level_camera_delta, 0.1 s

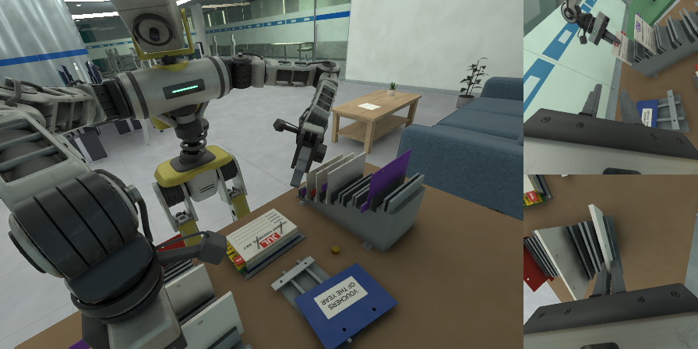R -147 317 128, 0 100 0, 59 0 -81, 4. L 47 277 416, -34 16 -93, -22 95 24, 32. Base. Camera 544, -6 54 84, 99 11 0

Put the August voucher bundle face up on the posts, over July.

R500498500500500500496 L480503509488500493503 B500500500
